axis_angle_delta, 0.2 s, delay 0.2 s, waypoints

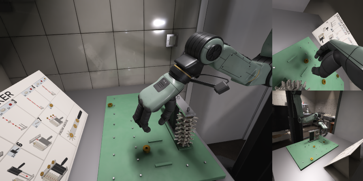R 583 158 131, 6 -18 -98, 94 34 -1, 35, tips 19 29 148, 30 83 150, 8 83 150, -13 48 80. Base. Camera 631 481 422, 2 -89 -46, -100 0 -4

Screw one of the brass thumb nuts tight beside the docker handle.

position: 0.8 0.4 -1.6; rotation: 0.85 0.30 0.43 3.5; gripper: 3.5; thumb: 0.0 -0.1 0.0; index: 0.0 0.0 0.0; middle: 0.0 0.0 0.0; ring: 0.0 0.0 0.1
base: 0.0 0.0 0.0
